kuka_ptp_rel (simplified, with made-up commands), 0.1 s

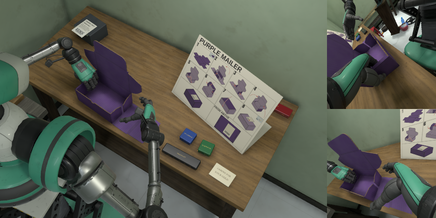R joints -20 53 -8 117 76 -23 38, 402 -175 922, 11 85 -52, 98 -18 -10, 96, tips 15 -17 120, 21 111 121, 4 112 123, -12 111 119, -28 109 99. L joints 44 22 -46 62 80 -83 -90, 474 97 832, 1 -1 -100, 36 93 -1, 2, tips 16 -41 123, 17 -59 123, 3 -57 125, -12 -56 121, -27 -56 109. Torso joints 347. Base. Camera -241 -602 2103, 50 22 -84, 41 -91 0

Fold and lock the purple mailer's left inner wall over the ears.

R: PTP_REL {A1 -0.89, A2 0.46, A3 1.31, A4 2.48, A5 -5.49, A6 -2.16, A7 2.65}
R: SET_middle({middle_x 0.0, middle_y -1.2, middle_z 0.5})
R: SET_little({little_x 0.1, little_y -1.0, little_z 0.7})
L: GRIP(0.0)
